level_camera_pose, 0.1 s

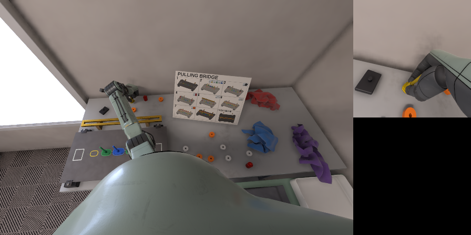R -308 768 638, -7 100 3, 31 0 95, 0, tips 19 43 148, 21 70 150, 8 52 82, -13 48 73. Base. Head -10 58. Camera 821, 0 84 54, 100 0 0
R423692409493600503531500595000t500500500i500500500m500500500r500500500 B500500500 E500500

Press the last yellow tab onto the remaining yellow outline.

R422684407493600502525500597000t502513496i502487496m500500496r500501498 E501500
